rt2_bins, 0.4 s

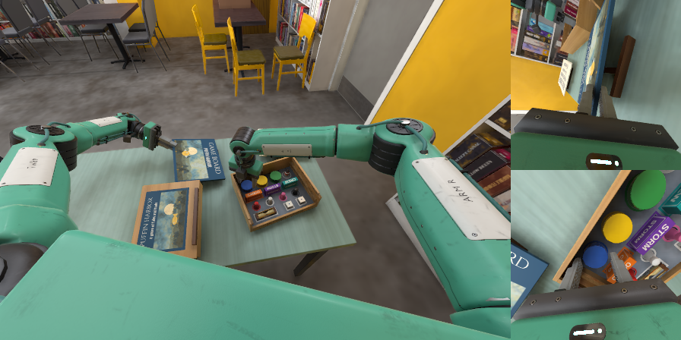R 520 139 57, 1 -1 -100, -19 -98 0, 50. L 620 493 79, -2 -92 -40, -23 39 -89, 12. Base. Camera 130 20 641, 61 13 -78, 22 -98 0

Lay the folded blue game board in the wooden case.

0 111 101 176 128 128 128 140 129 127 165 86 102 129 252 128 128 128
